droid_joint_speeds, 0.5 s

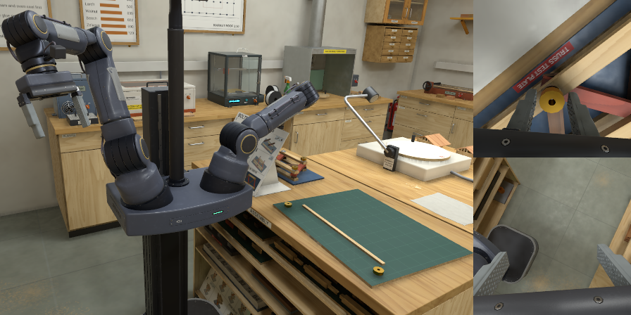R joints 25 -25 -7 95 2 89 -66, 254 -389 441, 35 20 -91, 50 -86 0, 110. L joints 95 46 -57 82 59 66 63, -234 598 79, 0 0 -100, -71 70 0, 38. Torso joints 588. Base. Camera 1159 -488 675, -80 50 -33, 51 86 4

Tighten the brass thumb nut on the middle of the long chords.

[0.00, 0.00, 0.00, -0.01, 0.00, 0.00, 0.00, 0.00, -0.10, 0.14, -0.26, 0.00, 0.21, 0.15, 2.00, 0.65, -0.002, 0.000, 0.000, 0.000]
